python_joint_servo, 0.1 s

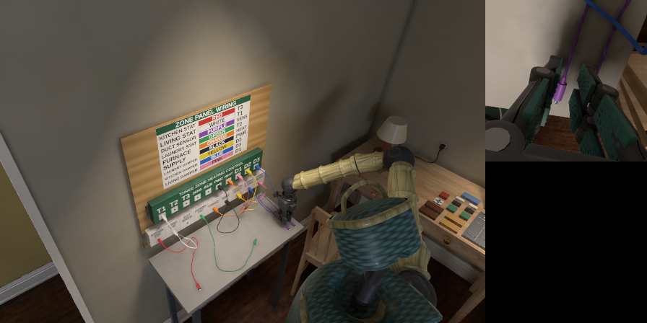R joints 111 35 44 101 -76 -56 -140, 742 -196 50, -3 -1 -100, 25 -97 0, 20. Torso joints 676. Camera -235 454 1332, 72 -29 -63, -34 -94 5
arm.servo_j([1.931, 0.605, 0.762, 1.760, -1.318, -0.971, -2.450])
arm.gripper.move(0.020)
torso.move(0.676)

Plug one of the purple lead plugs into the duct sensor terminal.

arm.servo_j([1.925, 0.603, 0.758, 1.759, -1.322, -0.964, -2.448])
